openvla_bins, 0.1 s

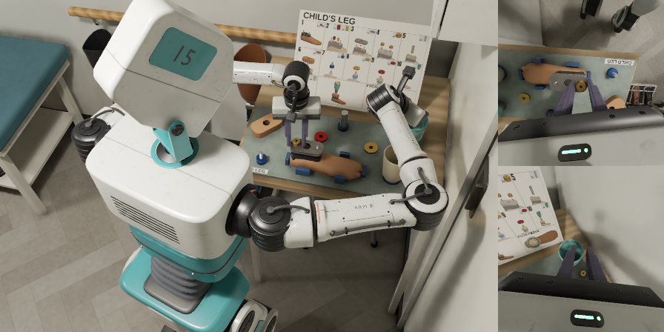R 475 -149 1426, 60 4 80, 63 59 -50, 26. L 140 -74 1505, 7 60 80, -100 -1 10, 32. Base. Camera 1285, -7 -60 -80

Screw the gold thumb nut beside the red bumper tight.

128 128 128 128 128 128 51 128 128 128 125 102 94 63 128 128 128
